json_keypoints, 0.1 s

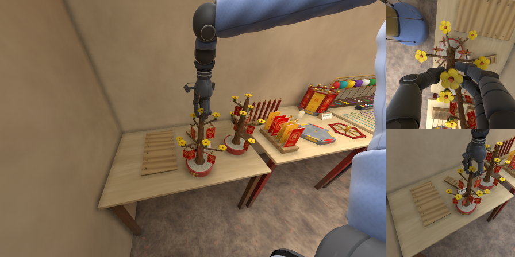R 655 -177 400, 0 0 -100, 99 10 0, 17, tips 0 -22 177, 15 19 178, -15 16 178. Base. Head -12 37. Camera 141 -23 727, 78 -16 -60, -21 -98 0
{"arm": {"points": [655.3, -177.0, 520.1, 636.8, -178.4, 400.1, 673.5, -174.8, 400.1], "thumb": [0.0, -22.1, 176.9], "index": [15.2, 18.7, 178.3], "middle": [-15.2, 16.0, 177.6]}, "base": [0.0, 0.0, 0.000], "head": [-0.211, 0.645]}

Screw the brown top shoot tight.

{"arm": {"points": [654.6, -176.7, 534.8, 630.8, -178.7, 414.9, 678.0, -174.0, 414.8], "thumb": [0.0, -28.0, 176.9], "index": [15.2, 25.7, 178.3], "middle": [-15.2, 23.9, 177.6]}, "base": [0.0, 0.1, 0.000], "head": [-0.209, 0.645]}
